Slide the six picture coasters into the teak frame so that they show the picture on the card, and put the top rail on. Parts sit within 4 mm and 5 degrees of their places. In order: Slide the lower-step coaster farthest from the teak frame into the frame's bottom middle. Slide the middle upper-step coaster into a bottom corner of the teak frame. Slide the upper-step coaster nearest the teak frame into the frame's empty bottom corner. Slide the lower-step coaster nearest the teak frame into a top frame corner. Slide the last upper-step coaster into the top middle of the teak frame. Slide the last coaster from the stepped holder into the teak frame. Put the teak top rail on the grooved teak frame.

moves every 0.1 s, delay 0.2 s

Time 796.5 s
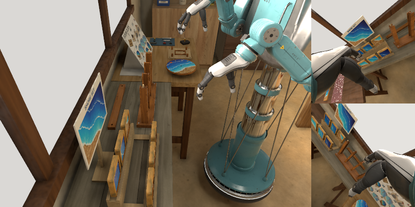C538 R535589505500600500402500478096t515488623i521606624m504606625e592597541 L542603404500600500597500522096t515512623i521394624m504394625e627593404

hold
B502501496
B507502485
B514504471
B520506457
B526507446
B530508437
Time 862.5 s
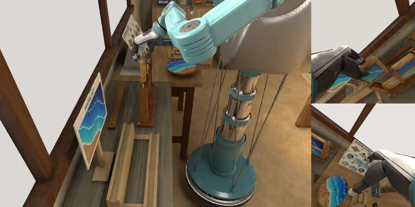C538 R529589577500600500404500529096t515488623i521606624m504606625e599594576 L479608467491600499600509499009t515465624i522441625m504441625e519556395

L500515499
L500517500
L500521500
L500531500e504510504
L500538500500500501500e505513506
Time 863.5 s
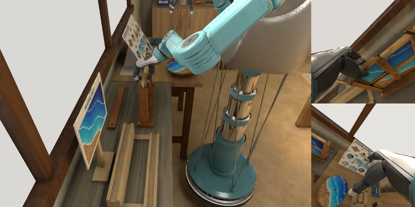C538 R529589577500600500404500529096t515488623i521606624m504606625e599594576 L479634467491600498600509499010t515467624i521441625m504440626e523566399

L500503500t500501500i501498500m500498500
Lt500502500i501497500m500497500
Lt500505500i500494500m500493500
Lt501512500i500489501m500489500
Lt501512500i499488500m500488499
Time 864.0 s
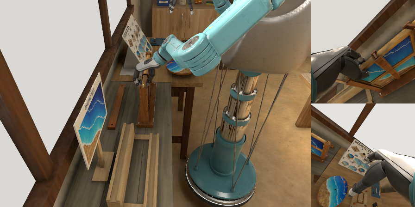C538 R529589577500600500404500529096t515488623i521606624m504606625e599594576 L479635467491600499600509499018t514470624i522437625m504436626e523567399

Li499491500
Lt500504500m500496500
Lt500500501i499500500m500501500
L500492500t500505500i500496500m500496500
L500480500i500495500
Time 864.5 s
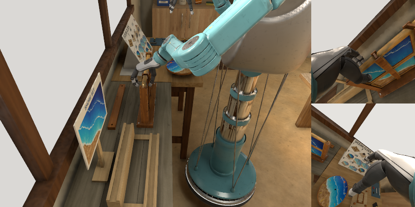C538 R529589577500600500404500529096t515488623i521606624m504606625e599594576 L479635467491600499600509499041t515481624i521425625m504425625e523567399

L500466500
L500455500i500498500e492481493
L500456500e491481494
L500465500e493485496
L500479500
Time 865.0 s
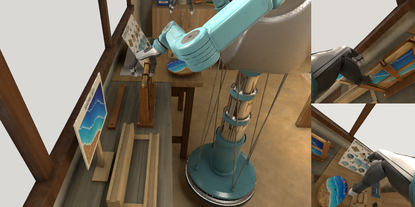C538 R529589577500600500404500529096t515488623i521606624m504606625e599594576 L479618467491600499600509499050t515486624i521421625m504421625e521560396

hold
hold
L500500500
B501501496
B503503484
B506506468
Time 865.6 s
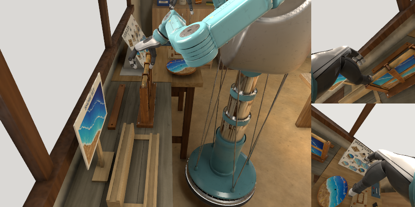C538 R529589577500600500405500530096t515488623i521606624m504606625e599594576 L479612468491600499600509498050t515486624i521421625m504421625e519558395

B509509454
B512511443
B514512435
B515512431
B514512431
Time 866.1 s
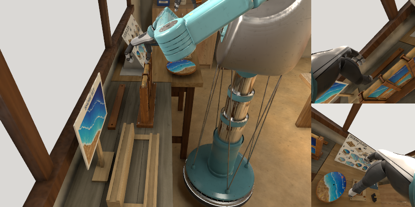C538 R538589585500600500410500544096t515488623i521606624m504606625e609594572 L472612484491600500598509483050t515486624i521421625m504421625e497558409

B513512436
B512511444
B509508455
B506506468
B503503484
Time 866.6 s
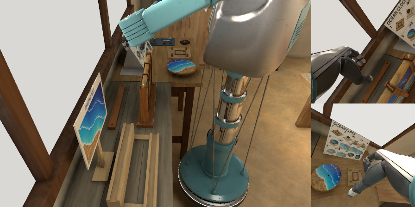C538 R555589594500600500424500564096t515488623i521606624m504606625e620594565 L466612513491600502591509460050t515486624i521421625m504421625e474558432

L501499500
hold
hold
hold
L498503494500496498500
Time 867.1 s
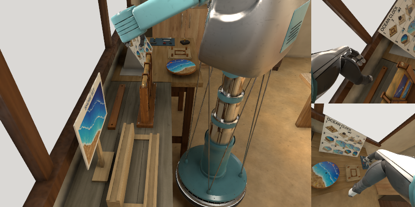C538 R558589595500600500426500568096t515488623i521606624m504606625e621594564 L466612518491600503589509456050t515486624i521421625m504421625e472558435

L495506486499492496500
L492509478499488495500
L491511473499485493500
L489512470499483492500
L489514470498482492500
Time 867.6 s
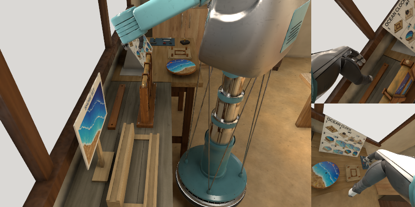C538 R558589596500600500426500568096t515488623i521606624m504606625e621594564 L464615509499600501596502471050t515486624i521421625m504421625e472558430

L489518472498483493500
L489524475499486494500
L487536482499492496500e504505493
L486547488e505510499
L486553492e507515503
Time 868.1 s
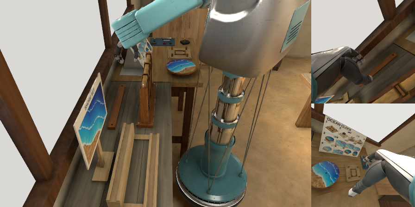C538 R558589596500600500426500568096t515488623i521606624m504606625e621594564 L459625496510599500599490496050t515486624i521421625m504421625e474559424

L487554493e509518506
L487553493e509519510
L486551494e509519513
L485546497
L485541499
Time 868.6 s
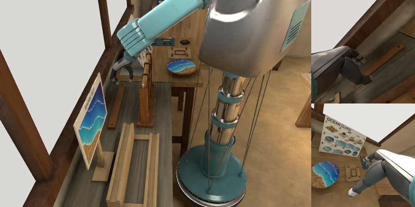C538 R558589595500600500426500568096t515488623i521606624m504606625e621594564 L451656491511599499599489497050t515486624i521421625m504421625e478568428

L484535501
L483529502
L486521502
L490513501
L494506500
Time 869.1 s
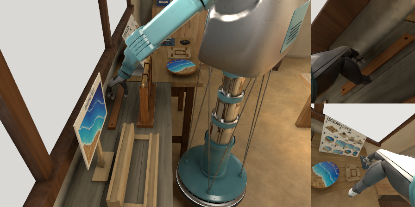C538 R558589596500600500426500568096t515488623i521606624m504606625e621594564 L443672491511599499599489497050t515486624i521421625m504421625e483576438

L497503501
hold
hold
hold
hold
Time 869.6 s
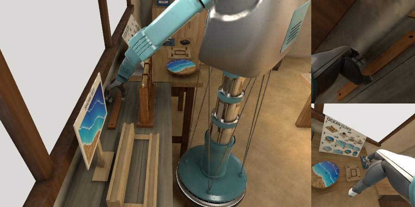C538 R558589596500600500426500568096t515488623i521606624m504606625e621594564 L441675492511599499599489497050t515486624i521421625m504421625e484577440

L500504500t500499500
L500509500t500498500i500502500m500502500
L501511500t500495500m500501500
L500511500t500498500m500502500
L500510500t500496500i500502500
L500509500t500491499i500506500m500503500
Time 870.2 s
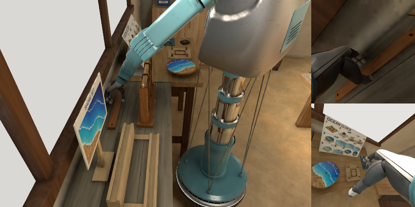C538 R558589596500600500426500568096t515488623i521606624m504606625e621594564 L441679492511599499599489497045t515482624i521422625m504422625e486579443

L500506500t500499500i500501500m500500501
Lt500503500m500500501
hold
Lt500499500i500503500m500503499
Lt500496500i500505500m500506499
